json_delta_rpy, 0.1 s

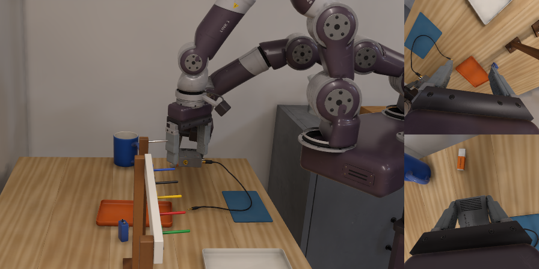R 524 188 97, 36 -12 -93, -60 -79 -13, 66. L 287 412 215, 3 -4 -100, -1 100 -4, 84. Camera -565 1201 652, 68 -66 -32, -68 -73 6

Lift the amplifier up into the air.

{"right": {"position": {"x": -2.3, "y": -8.0, "z": 2.5}, "rotation": {"roll": 1.6, "pitch": 1.5, "yaw": -3.6}, "grip": 0.60}, "left": {"position": {"x": 8.2, "y": -17.4, "z": -1.0}, "rotation": {"roll": -2.3, "pitch": -2.0, "yaw": 1.0}, "grip": 0.80}}
